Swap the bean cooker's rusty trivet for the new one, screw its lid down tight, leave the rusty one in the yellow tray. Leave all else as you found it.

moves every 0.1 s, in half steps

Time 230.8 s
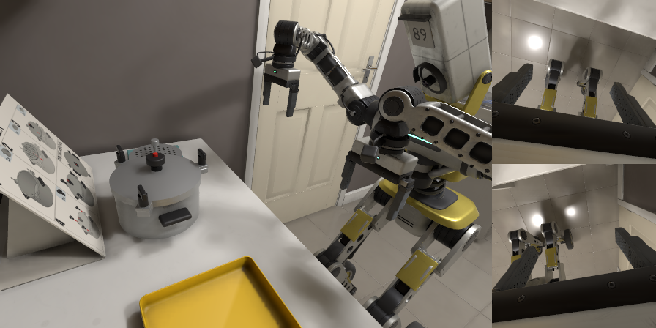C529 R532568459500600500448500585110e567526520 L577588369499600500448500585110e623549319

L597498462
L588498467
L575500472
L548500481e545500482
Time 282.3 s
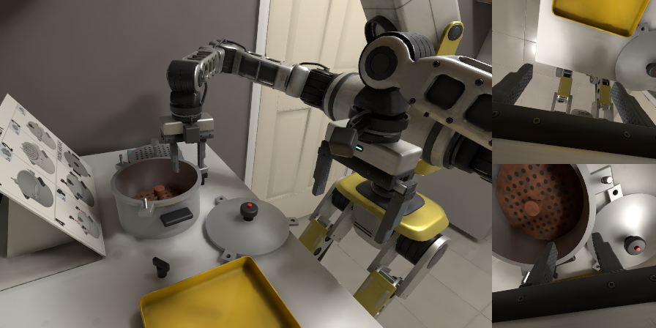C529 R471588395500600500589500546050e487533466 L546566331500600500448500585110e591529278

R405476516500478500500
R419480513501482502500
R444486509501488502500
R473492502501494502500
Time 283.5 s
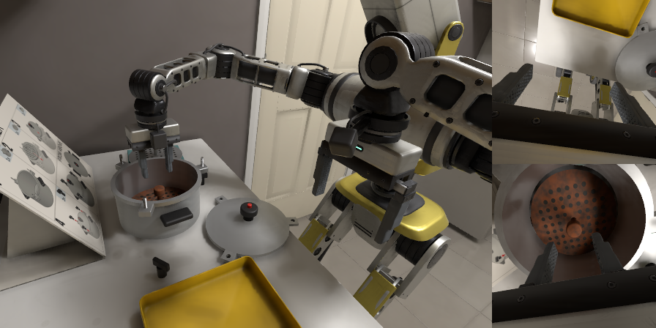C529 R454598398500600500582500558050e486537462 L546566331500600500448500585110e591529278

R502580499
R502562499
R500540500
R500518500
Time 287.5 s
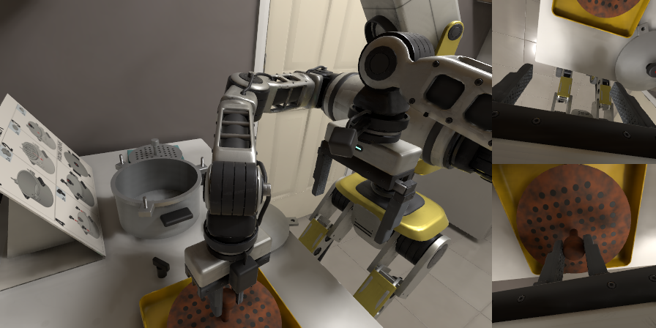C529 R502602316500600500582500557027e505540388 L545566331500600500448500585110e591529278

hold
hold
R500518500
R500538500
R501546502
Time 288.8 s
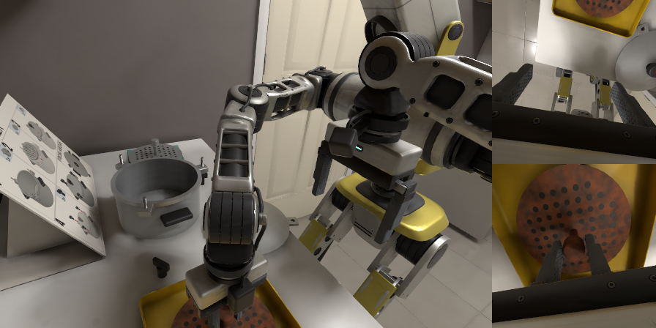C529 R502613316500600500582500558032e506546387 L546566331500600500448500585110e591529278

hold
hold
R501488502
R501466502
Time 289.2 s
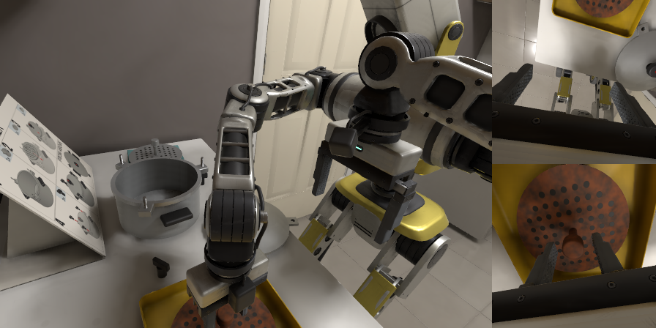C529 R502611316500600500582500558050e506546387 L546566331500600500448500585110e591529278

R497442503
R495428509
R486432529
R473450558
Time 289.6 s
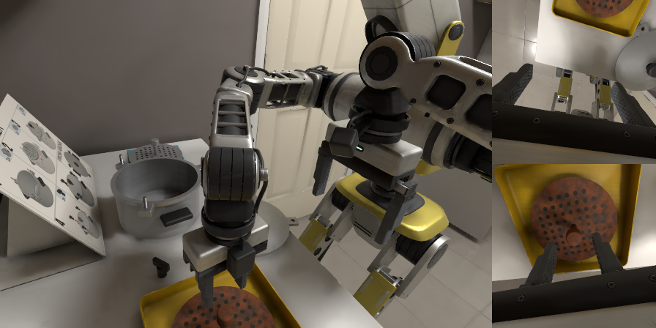C529 R500598321500600500582500557050e503538391 L546566331500600500448500585110e591529278

R462470582e443466583
R456488595e443474594
R454496600
R453500603
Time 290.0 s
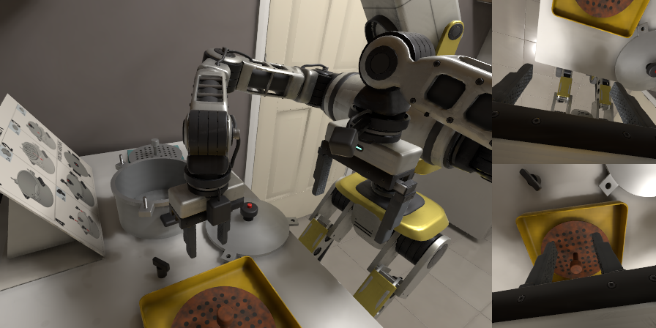C529 R491595341500600500582500557050e490533410 L546566331500600500448500585110e591529278

R453500603
R453500603
R453498603
R453498603
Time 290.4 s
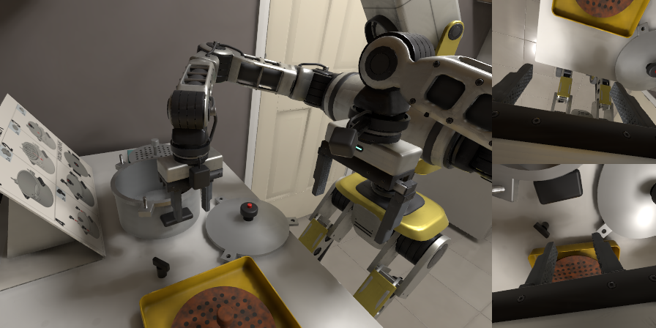C529 R482594360500600500582500558050e484532432 L546566331500600500448500585110e591529278

R452498601
R454498600e503500594
R454498602e509502593
R454500602e514506589
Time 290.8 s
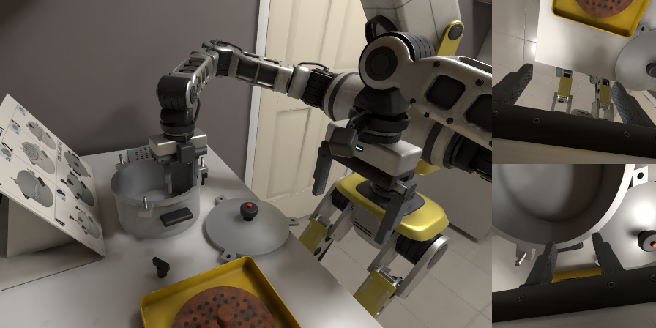C529 R471594384500600500582500558050e484533453 L546566331500600500448500585110e591529278

R452498601e519506585
R452498601e523508579
R454498602e525512574
R454498600e527514567
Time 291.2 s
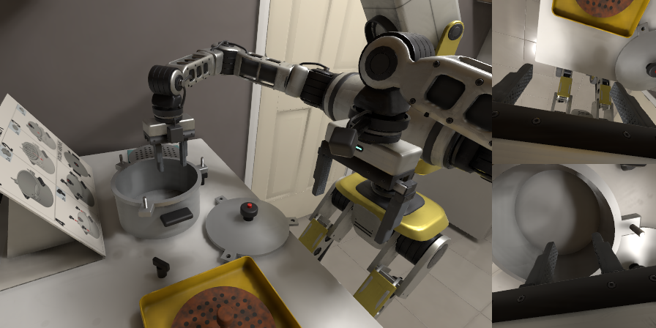C529 R460593406500600500582500558050e489535470 L546566331500600500448500585110e591529278

R452498601e528512560
R452500601e531510557
R454498602e531510552
R454498602e528508543
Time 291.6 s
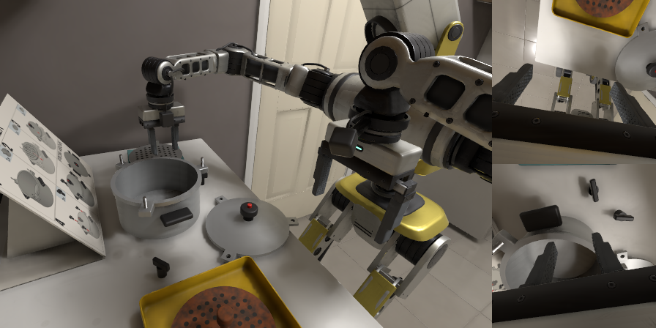C529 R450593428500600500582500558050e495537483 L546566331500600500448500585110e591529278

R454498600
R454498600
R454498600
R452498601
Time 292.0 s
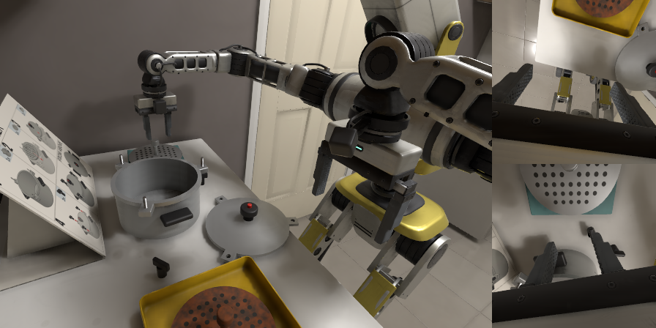C529 R440593449500600500582500558050e500539489 L546566331500600500448500585110e591529278

R454500600
R457504597
R464514577
R476532548
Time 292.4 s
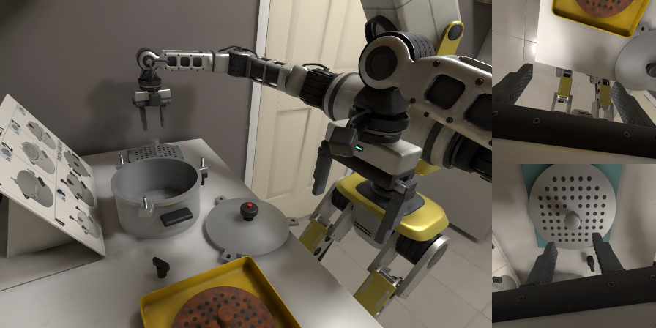C529 R432595468501600500582500557050e500540490 L546566331500600500448500585110e591529278

R489536522
R496520506
R498504501
hold
hold
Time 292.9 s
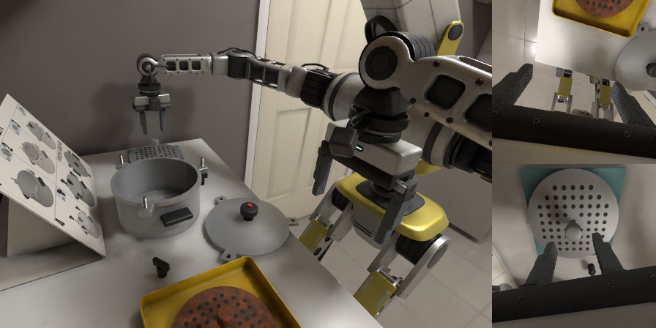C529 R431599469500600500582500558050e500542489 L546566331500600500448500585110e591529278

R500518500
R500538500
R500550500
R499548498
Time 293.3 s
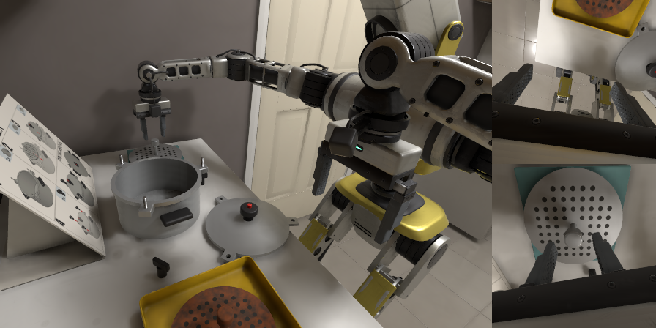C529 R431604470500600500582500558050e500543489 L546566331500600500448500585110e591529278

R500540500
R500528500
R500514500
hold
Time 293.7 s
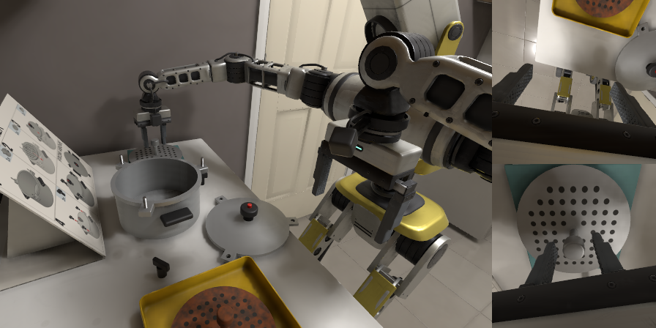C529 R431612469500600500582500557050e499545489 L546566331500600500448500585110e591529278

hold
R500500500498500501460
R500500500500500500460
R500500500500500500461
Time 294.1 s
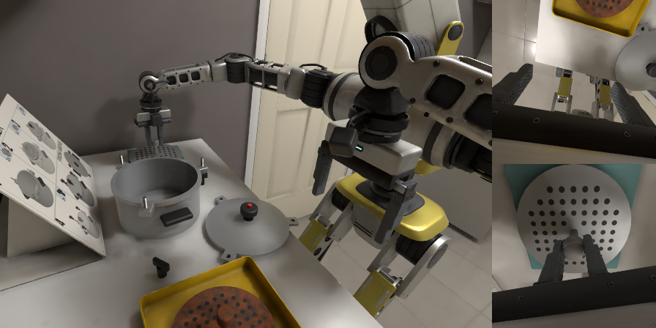C529 R431612469500600500582500557027e499545489 L546566331500600500448500585110e591529278

hold
R500496500
R500474500
R500444496e503482503
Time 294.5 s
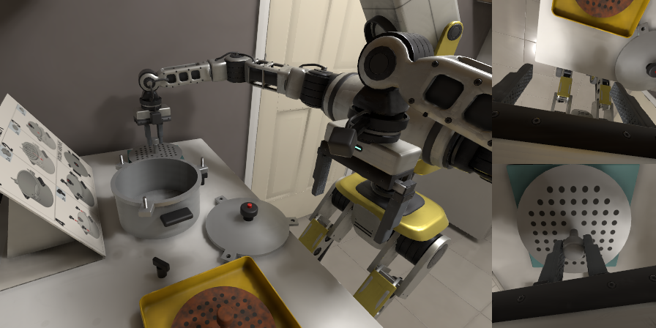C529 R431608469500600500582500558027e499544489 L545566331500600500448500585110e591529278

R504418488e503476503
R507404476e503474501
R513408458
R518418441
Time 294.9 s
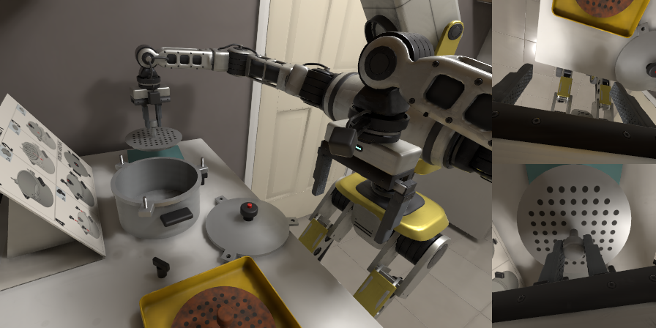C529 R433590463500600500582500557027e500539489 L546566331500600500448500585110e591529278

R524436426
R526452414
R530464406
R531472404
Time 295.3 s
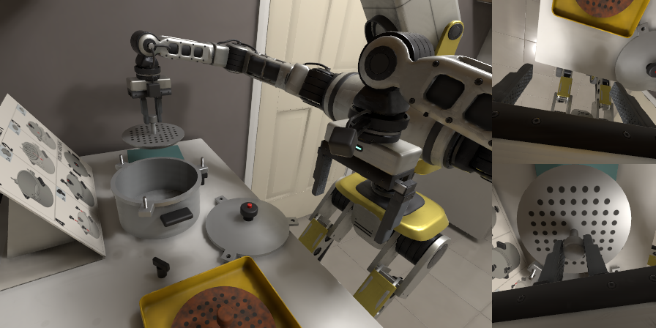C529 R439580444500600500582500557027e498536486 L545566331500600500448500585110e591529278

R531476404
R531476404e478476461
R531476404
R531474404
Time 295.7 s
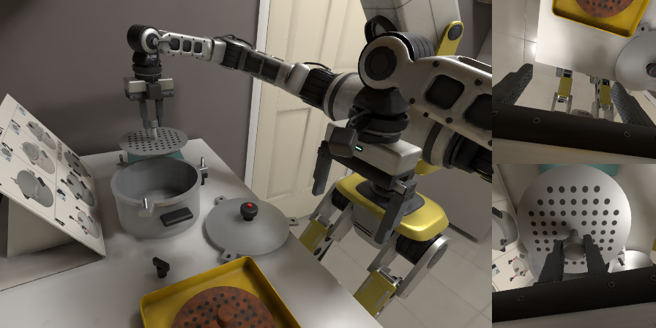C529 R445576426500600500582500557027e493532478 L546566331500600500448500585110e591529278

R531476404
R530478406
R529482411
R527490421
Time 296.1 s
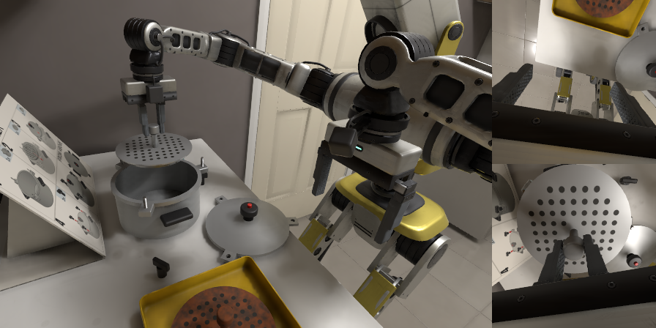C529 R452572404500600500582500557027e489528467 L546566331500600500448500585110e591529278

R517512446e490492465
R510528470
R503522490
R501506497
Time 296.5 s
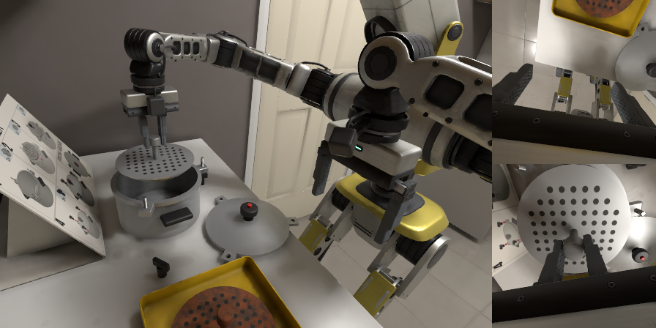C529 R454576398500600500582500557027e487528462 L545566331500600500448500585110e591529278

R500498500
hold
R500502500
R500526500
R500554500
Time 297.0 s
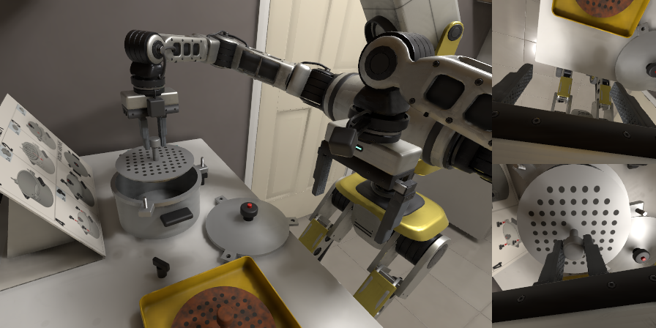C529 R454578398500600500582500557027e487529462 L546566331500600500448500585110e591529278

R501576502
R500584500
R500586500
R500584500
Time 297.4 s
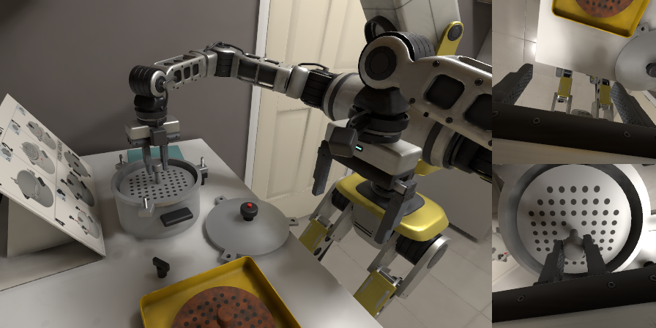C529 R454596398500600500582500558027e486536462 L546566331500600500448500585110e591529278

R501578502e497522497
R503568501
R500546500
R500528500
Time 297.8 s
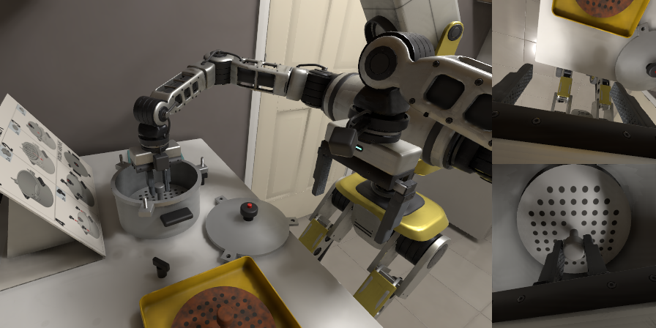C529 R454611398500600500582500557027e485541462 L545566331500600500448500585110e591529278

hold
hold
R500500500
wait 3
R500502500500500500523
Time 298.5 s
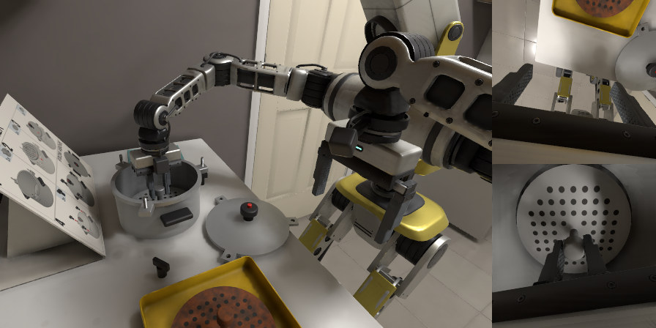C529 R454612398500600500582500558028e485541461 L546566331500600500448500585110e591529278

hold
hold
hold
R500484500
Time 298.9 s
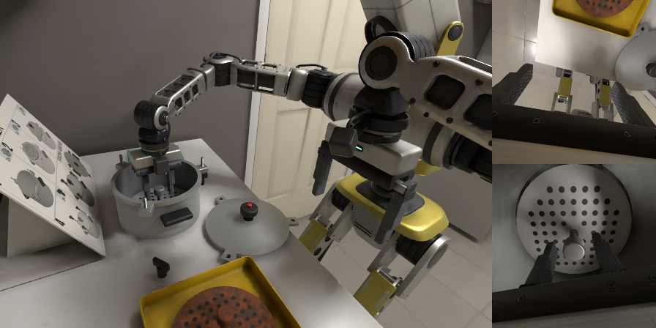C529 R454612398500600500582500558050e485541461 L546566331500600500448500585110e591529278

R500458500
R500432500500500500522
R502416499
R510420498500502500500
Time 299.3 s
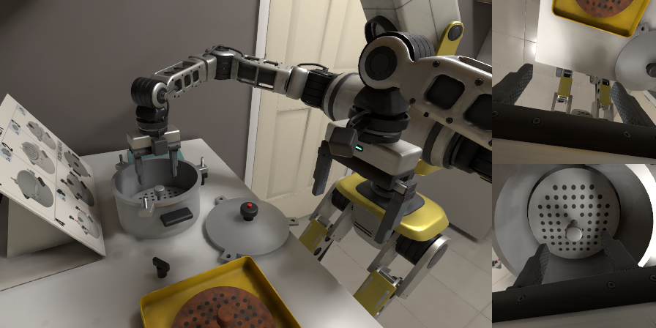C529 R454597398500600500582500557072e486537463 L546566331500600500448500585110e591529278

R525438497500506500500
R548464492502510499500
R577492487502514499500
R595510484500518500500e505494513
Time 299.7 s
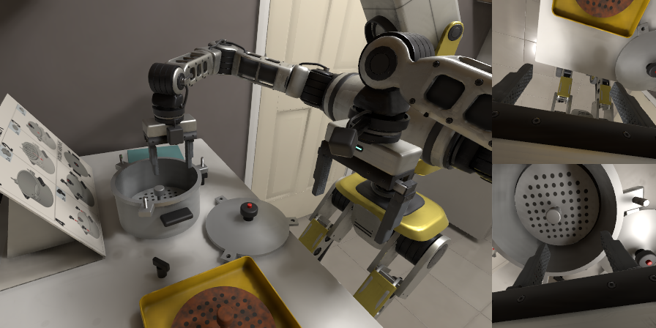C529 R466592396500600500586500550072e487534465 L546566331500600500448500585110e591529278

R598514482500522500500e504492509
R600514482499522498500e500496500
R601518484499522498500e498496490
R601518484499522498500
